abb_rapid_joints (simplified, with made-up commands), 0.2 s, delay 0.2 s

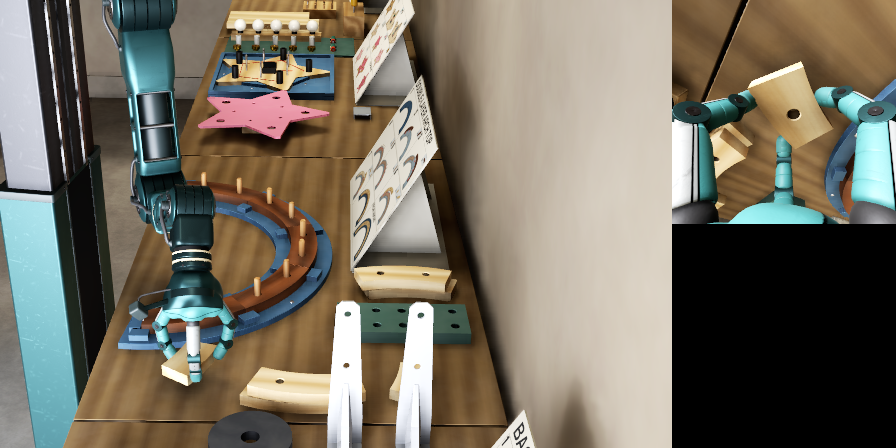R joints 61 5 113 -10 -79 -167, 249 -345 903, 0 -1 -100, -24 97 -1, 63, tips 0 -38 152, 38 22 152, -32 19 151. Torso joints 743. Base. Camera 635 -1575 1788, -12 88 -45, 99 15 2
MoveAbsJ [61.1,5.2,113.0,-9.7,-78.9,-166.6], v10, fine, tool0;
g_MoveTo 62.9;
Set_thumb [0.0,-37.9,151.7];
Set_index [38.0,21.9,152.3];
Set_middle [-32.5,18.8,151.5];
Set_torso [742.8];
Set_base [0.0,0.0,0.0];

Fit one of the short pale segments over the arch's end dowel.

MoveAbsJ [49.9,-0.5,132.0,-9.7,-92.3,-168.3], v400, fine, tool0;
g_MoveTo 47.9;
Set_thumb [0.0,-33.6,150.8];
Set_index [25.5,14.7,149.3];
Set_middle [-25.5,18.8,150.5];
Set_base [-0.1,0.0,0.0];
